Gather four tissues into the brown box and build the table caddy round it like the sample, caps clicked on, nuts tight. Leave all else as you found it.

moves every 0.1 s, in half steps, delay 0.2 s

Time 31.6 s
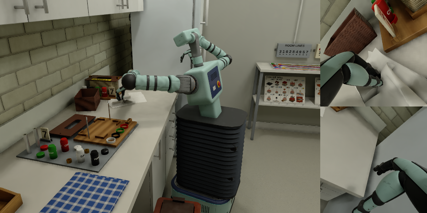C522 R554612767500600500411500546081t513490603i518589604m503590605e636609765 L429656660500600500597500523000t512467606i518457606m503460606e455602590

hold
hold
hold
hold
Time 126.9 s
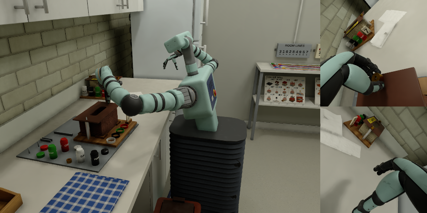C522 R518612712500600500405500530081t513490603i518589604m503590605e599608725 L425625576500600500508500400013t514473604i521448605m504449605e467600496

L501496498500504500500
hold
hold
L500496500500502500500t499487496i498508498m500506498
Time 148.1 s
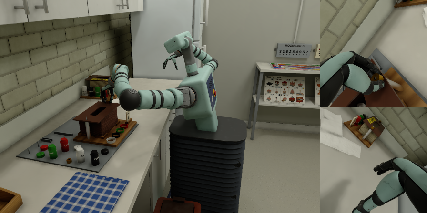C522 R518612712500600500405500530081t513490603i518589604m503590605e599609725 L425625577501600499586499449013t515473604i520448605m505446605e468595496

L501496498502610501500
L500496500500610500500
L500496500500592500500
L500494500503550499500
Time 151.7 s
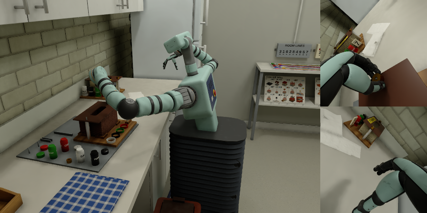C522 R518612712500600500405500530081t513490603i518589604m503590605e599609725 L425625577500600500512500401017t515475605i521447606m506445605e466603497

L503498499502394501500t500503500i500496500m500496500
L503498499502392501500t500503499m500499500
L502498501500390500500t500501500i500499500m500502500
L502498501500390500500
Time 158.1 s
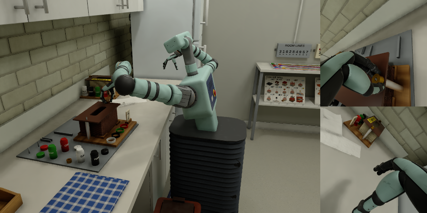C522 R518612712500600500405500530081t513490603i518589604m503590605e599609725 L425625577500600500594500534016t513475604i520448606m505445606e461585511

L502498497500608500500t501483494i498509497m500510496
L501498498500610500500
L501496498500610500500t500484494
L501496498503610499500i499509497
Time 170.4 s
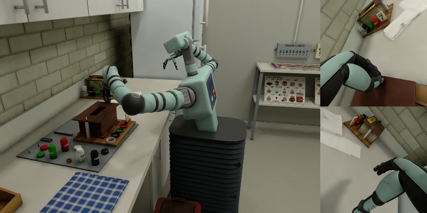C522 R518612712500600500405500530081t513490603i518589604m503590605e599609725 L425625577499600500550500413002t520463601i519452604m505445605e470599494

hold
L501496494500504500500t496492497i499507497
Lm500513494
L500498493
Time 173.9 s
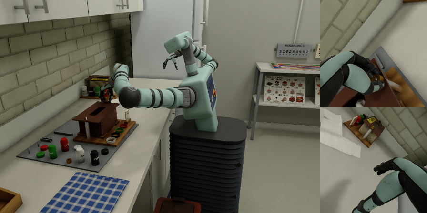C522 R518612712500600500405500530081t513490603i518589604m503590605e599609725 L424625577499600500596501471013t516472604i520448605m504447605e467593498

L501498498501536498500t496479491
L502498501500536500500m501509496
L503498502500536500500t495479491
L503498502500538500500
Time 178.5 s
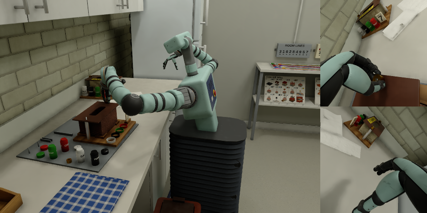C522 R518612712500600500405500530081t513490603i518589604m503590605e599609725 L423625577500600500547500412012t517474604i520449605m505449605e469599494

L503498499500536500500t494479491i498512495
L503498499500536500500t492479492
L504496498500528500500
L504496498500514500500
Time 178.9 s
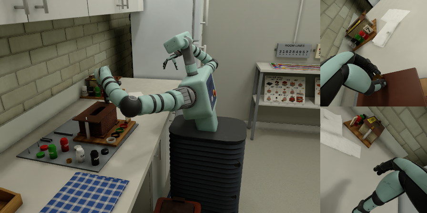C522 R518612712500600500405500530081t513490603i518589604m503590605e599609725 L423625577500600500522500402012t520474604i519449605m505450604e467602496

Lt489479492
hold
Lt488479491i499512496
Lt494490497i500506498m500505498
Lt500500499i499500500m500501500
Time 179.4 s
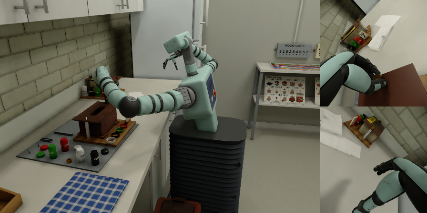C522 R518612712500600500405500530081t513490603i518589604m503590605e599609725 L423625577500600500516500401012t520474604i519448605m505450605e466602497

Lt500501500i499499500m500499500
Lt500502500i499499500m500498500
Lt499502500i500498500m500497500
Lt499503500i500498500m500497500
L501498498t499503500i500497500m500497500
hold
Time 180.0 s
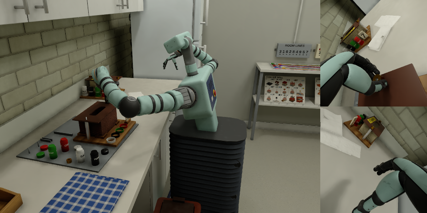C522 R518612712500600500405500530081t513490603i518589604m503590605e599609725 L424625577500600500516500401018t520476604i518446605m505446605e466602497

Lt497501500i501498500m500498500
Lt495501501m500498500
L503496499500476500500t495501501
L503498499497434501500t496501500m501499500
L504498498499406502500
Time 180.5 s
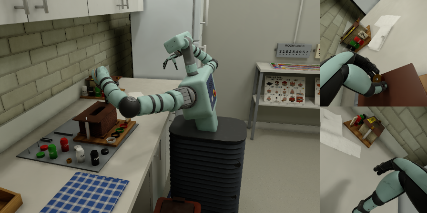C522 R518612712500600500405500530081t513490603i518589604m503590605e599609725 L423625577500600500519500402023t516479604i519443605m505444605e467601496

L504496498502398501500t498500500i501500500
L503496499503396499500t499496500i500502500m500501500
L502496501500394500500t500489498i500505499m500504499
L499496502499418502500t500497500i500502500m500501500
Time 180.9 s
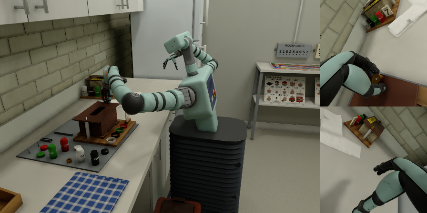C522 R518612712500600500405500530081t513490603i518589604m503590605e599609725 L424625577500600499578499437024t513479604i520443605m506443605e469595495

L500496500501462503500t500502500i500499500
L501496498t500503500
Lt500502500
Lt500496500i500505500m500504500
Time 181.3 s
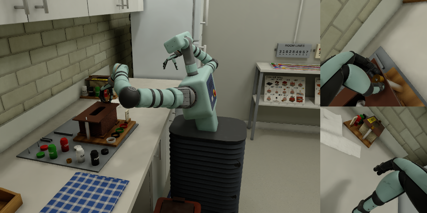C522 R518612712500600500405500530081t513490603i518589604m503590605e599609725 L423625577499600500598501479020t513477604i520445605m506444605e466592500

Li500505500
Lt500495500i500505500m500505500
Lt500499500i500502500m500501500
Lt501491497i500504498m499504498
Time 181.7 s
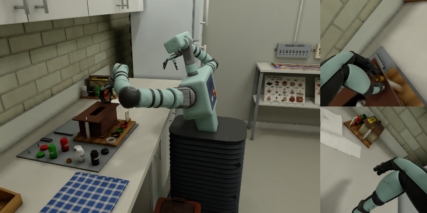C522 R518612712500600500405500530081t513490603i518589604m503590605e599609725 L423625577499600500598501479016t513476605i520448606m506447605e466592500

Lt502482494i499508497m499508496
Lt502475490i498511495m499511494
Lt502477491i498511496m500511495
Lt502477491
hold
L501496498500508500500
L501498498500522500500
L501496498500532500500
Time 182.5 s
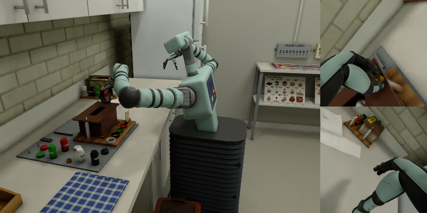C522 R518612712500600500405500530081t513490603i518589604m503590605e599609725 L423625577500600500597500476013t514474604i520449605m506448605e466592499

L503496499500536500500
L503498499500538500500
L503498499501538498500t497477491
L504496500501536498500
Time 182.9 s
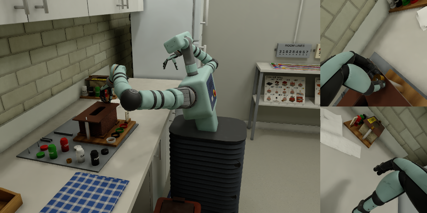C522 R518612712500600500405500530081t513490603i518589604m503590605e599609725 L423625577499600499588500452013t518474604i520449605m506449604e468594496

L504498500500536500500
L503498502502536501500t493478491i498513495m500509496
L503496502500536500500
L503496502500538500500t489479491
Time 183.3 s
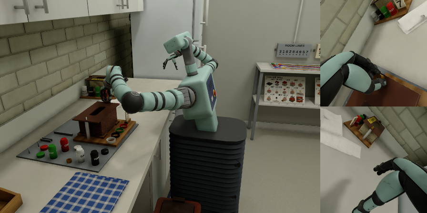C522 R518612712500600500405500530081t513490603i518589604m503590605e599609725 L423625577500600500572500430011t521473604i520448605m505450604e470596494

L503498502500538500500
L506496501500530500500t487479491m500507497
hold
hold
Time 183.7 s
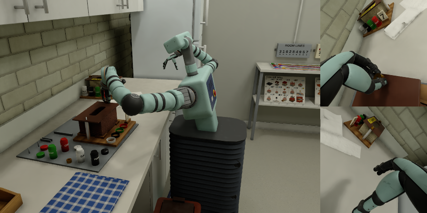C522 R518612712500600500405500530081t513490603i518589604m503590605e599609725 L423625576499600500552500415012t519473604i521448605m504450604e470598494

Lt490478491
hold
Lt494489496i499507498m501504498
Lt501500500i500501500m501500500
Lt501501500i500499500m500499500
Lt501501500i500498500m500498500
Lt500501500i500498500m500497500
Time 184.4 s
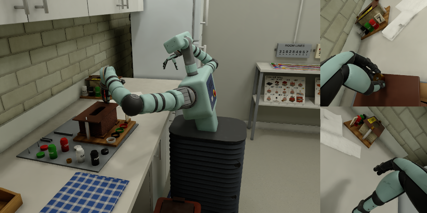C522 R518612712500600500405500530081t513490603i518589604m503590605e599609725 L423625576499600500551501414014t517475604i521447606m504450604e469598494

L503498502t500502500i500497500m500497500
Lt500503500m500496500
Lt500503499
Lt499502500i500499500m500498500
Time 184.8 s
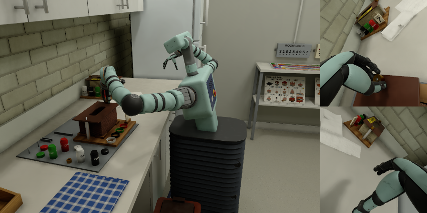C522 R518612712500600500405500530081t513490603i518589604m503590605e599609725 L423625577499600500551500414019t517477605i521444605m504446604e469598494

Lt498501500m501499500
L502496497500484500500t496497500i499502500
L504498498500452500500t497489498i499506499m501503499
L503498499500448500500t498497499i499502499m501500500
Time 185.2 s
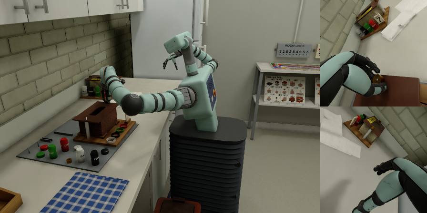C522 R518612712500600500405500530081t513490603i518589604m503590605e599609725 L423625577500600500555500416023t515479604i521443605m504444605e469598494

L502496501500474500500t499501500i500499500m501500501
L500496500t500503501i500497501
Lt500502501
Li500505500m500505500
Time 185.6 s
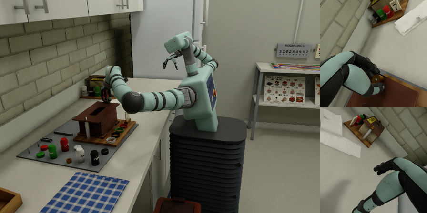C522 R518612712500600500405500530081t513490603i518589604m503590605e599609725 L423625577500600500573500432021t513477604i520444605m506444605e470596494

hold
Li500507500m500505500
Lt500496499i500502499m500501499
Lt501488497i499504498m499504498
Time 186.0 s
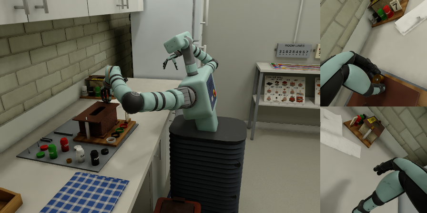C522 R518612712500600500405500530081t513490603i518589604m503590605e599609725 L423625577500600500573500431018t513478605i520448606m506448606e470596494

Lt502480494i498508497m499508496
L504496498t503476491i498511496m499511495
hold
Li498512496m500512495
Lt502478492
L503496499500508500500
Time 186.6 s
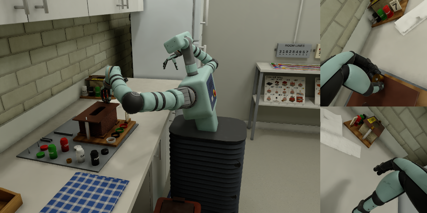C522 R518612712500600500405500530081t513490603i518589604m503590605e599609725 L424625577500600500573500431013t513474604i521449605m505448605e470596494

L503496499500522500500i497512495
L503496499500532500500
L503496499500536500500
L503496499500536500500
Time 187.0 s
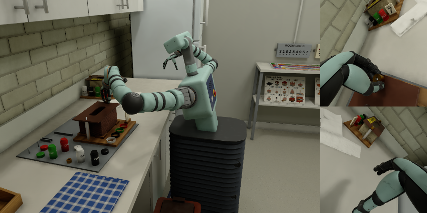C522 R518612712500600500405500530081t513490603i518589604m503590605e599609725 L423625577500600500562500422013t514474604i520449605m505448605e470597494

L503496499500536500500
L503496499500536500500
L503496499500536500500t496481493i499511496m499509496
L503496499500536500500t495479492
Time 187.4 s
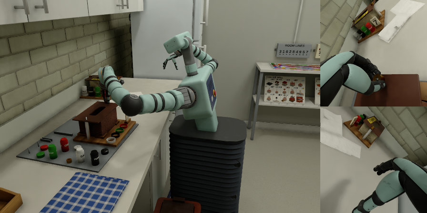C522 R518612712500600500405500530081t513490603i518589604m503590605e599609725 L423625577500600500538500408012t517474604i519449605m505450605e468600495

L503496499500536500500t494478491i498512495m500509495
L503496499500536500500t493478491
L503496499500536500500t492479491
L504496498500528500500
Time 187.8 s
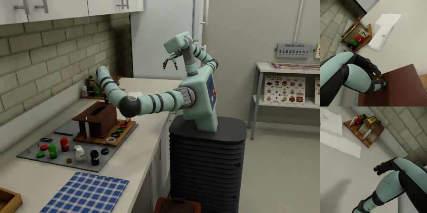C522 R518612712500600500405500530081t513490603i518589604m503590605e599609725 L423625577500600500512500401012t520474604i519449605m505450604e465602498

L504496498500514500500t488479491
hold
L504496498500502500500t486479491m500508496
hold
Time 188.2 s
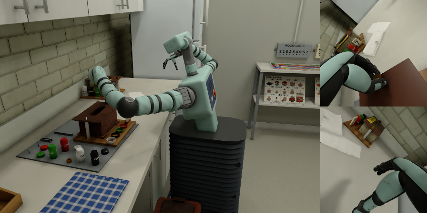C522 R518612712500600500405500530081t513490603i518589604m503590605e599609725 L423625577500600500499500400011t521473604i519448605m505450604e464603499

hold
Lt495490497i500507498m500504498
Lt501500500i500501500m501500500
Lt500501500i500499500m500499500
Lt499502500i499498500m500498500
Lt499502500i499498500m500498500
Lt499503500i500498500m500497500
Lt496507500i501494500m500491500
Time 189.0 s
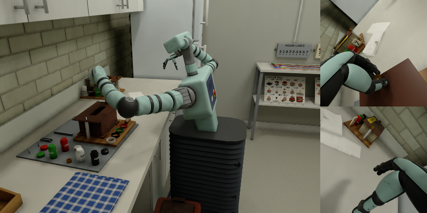C522 R518612712500600500405500530081t513490603i518589604m503590605e599609725 L423625577500600500499500400015t522475604i519446605m505448605e464604499

Lt494506500m500490500
Lt493504501m500494501
hold
L503484499t497501500
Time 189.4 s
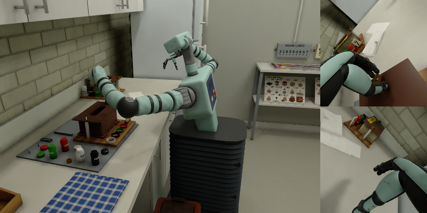C522 R518612712500600500405500530081t513490603i518589604m503590605e599609725 L423625577500600500498500400028t517481604i519441605m505440605e464604499

L503462499t498500500
L501458498
L503476499
hold
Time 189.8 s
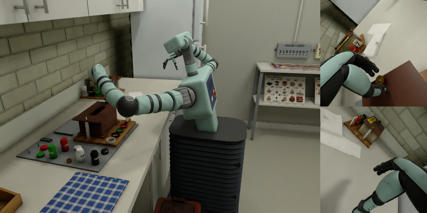C522 R518612712500600500405500530081t513490603i518589604m503590605e599609725 L423620577500600500498500400030t513482605i519440606m505439606e463601500

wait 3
L501498498
hold
hold
L498498483500484500500t500502500i501497500m501498500
L494498466500468500500t500503500
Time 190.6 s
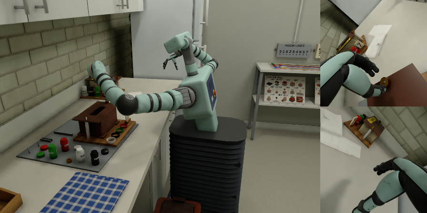C522 R518612712500600500405500530081t513490603i518589604m503590605e599609725 L423619577500600500498500400030t513482605i519440606m505439606e463601501

L492496454500464500500
L489496447500464500500i500499500
L488498445500466500500
L487498444500466500500
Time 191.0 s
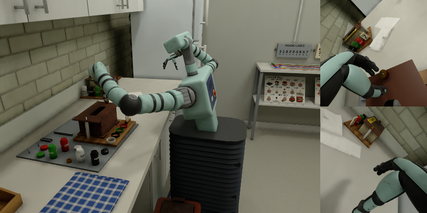C522 R518612712500600500405500530081t513490603i518589604m503590605e599609725 L422619569500600500521500402035t513484605i520437606m506437606e470598493

L487496444500464500500
L488496445500464500500
L488498445500464500500
L488496445499464502500
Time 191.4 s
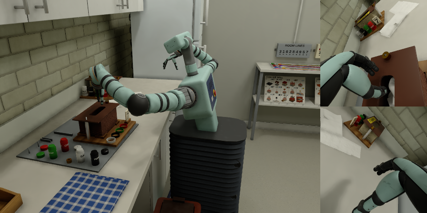C522 R518612712500600500405500530081t513490603i518589604m503590605e599609725 L418619557500600500546500411035t513485605i520437606m506437606e479594486

L488496445499464502500
L487498444500466500500
L487498444500466500500
L487496444499464502500
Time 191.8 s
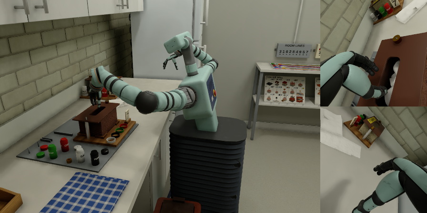C522 R518612712500600500405500530081t513490603i518589604m503590605e599609725 L415619544500600500569500428035t513485605i520437606m506437606e488590482

L488498445500464500500
L488498445500464500500
L489496443498464499500
L489496443498464499500
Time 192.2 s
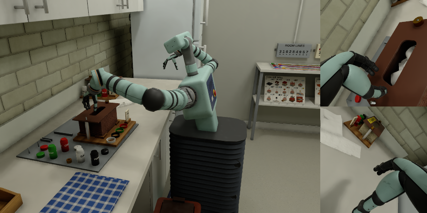C522 R518612712500600500405500530081t513490603i518589604m503590605e599609725 L412619532500600501586500449035t513485605i520437606m506437606e494586481

L488498445499466502500
L487498444499466502500
L488496445500464500500
L488496445500464500500
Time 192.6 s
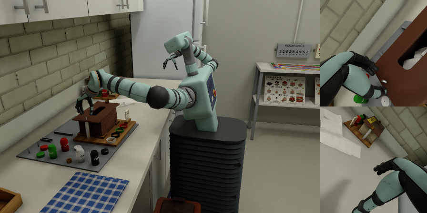C522 R518612712500600500405500530081t513490603i518589604m503590605e599609725 L409619519500600500597500474035t513485605i520437606m506437606e497584480

L488500445497464501500
L488504445497464501500
L487508446499464502500
L489514447500464500500
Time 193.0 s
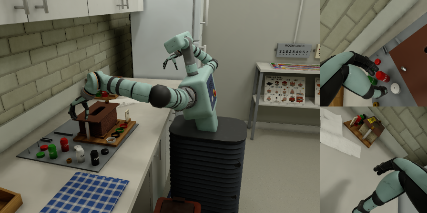C522 R518612712500600500405500530081t513490603i518589604m503590605e599609725 L406619507500600500600500502035t513485605i520437606m506437606e498584480

L489522452500466500500
L489526452499466502500
L491532456497464501500
L493536461498464499500
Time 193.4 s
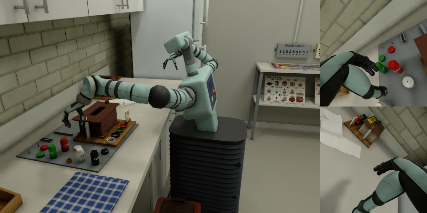C522 R518612712500600500405500530081t513490603i518589604m503590605e599609725 L403624495500600501596500529035t513485605i520437606m506437606e497585480

L492540465500464500500
L493542468499464502500
L495546469499464502500
L496546472500464500500
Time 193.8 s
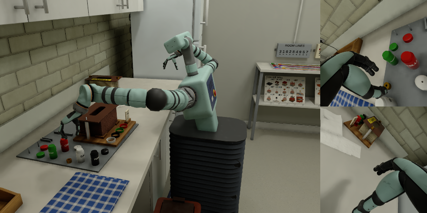C522 R518612712500600500405500530081t513490603i518589604m503590605e599609725 L401633487500600500584500554035t513485605i520437606m506437606e493589480

L496542475498466499500
L495538476497466501500e473524507
L497530482499464502500e473518510
L500518488500466500500e473522510
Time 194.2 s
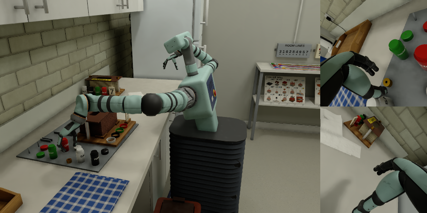C522 R518612712500600500405500530081t513490603i518589604m503590605e599609725 L399643481500600500566500575035t513485605i520437606m506437606e487594481

L501508494500480500500
hold
hold
hold
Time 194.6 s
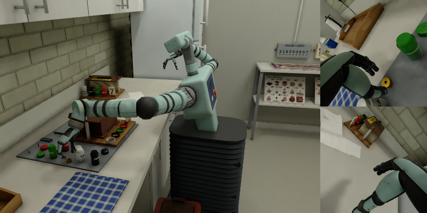C522 R518612712500600500405500530081t513490603i518589604m503590605e599608725 L399647478500600500550500587035t513485605i520437606m506437606e484597482

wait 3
L502496501
hold
hold
L502514501
L503530499
L503532499
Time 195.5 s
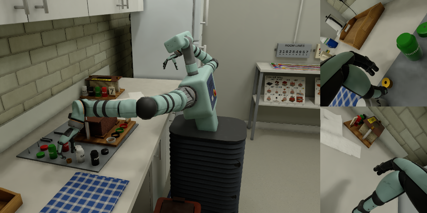C522 R518612712500600500405500530081t513490603i518589604m503590605e599608725 L399648478500600500550500586035t513485605i520437606m506437606e484597482

L503528499
L503516499
hold
hold
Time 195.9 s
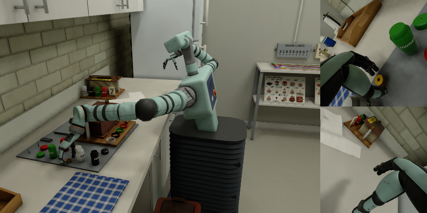C522 R518612712500600500405500530081t513490603i518589604m503590605e599608725 L399655478500600500550500586035t513485605i520437606m506437606e484599482

L502496501t500496500i500503500m500504500
Lt500494500i500506500m500506500
hold
Lt500495500i500506500m500506500
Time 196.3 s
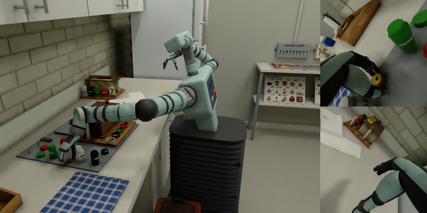C522 R518612712500600500405500530081t513490603i518589604m503590605e599608725 L399655478500600500550500586030t513482605i520439606m506440606e484599482

Lt500495500i500506500m500506500
Lt500495500i500506500m500506500
Lt500495500i500506500m500506500
Lt500497499i500502499m499502499
